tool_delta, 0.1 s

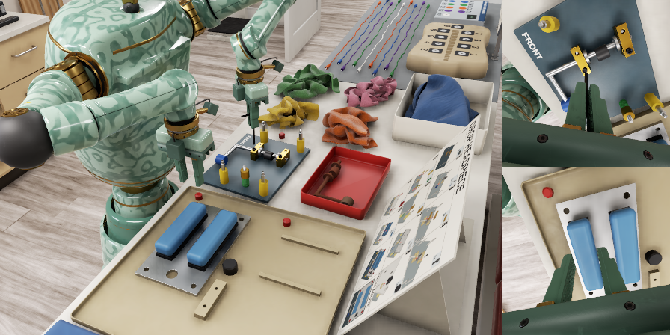R -164 596 827, 1 100 1, 90 0 -44, 30. L -29 609 1081, 0 100 0, 38 1 -93, 4. Base. Camera 737, -3 57 82, 100 6 0

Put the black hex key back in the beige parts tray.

R528512493500515500500 L501514459488490517496 B500500500
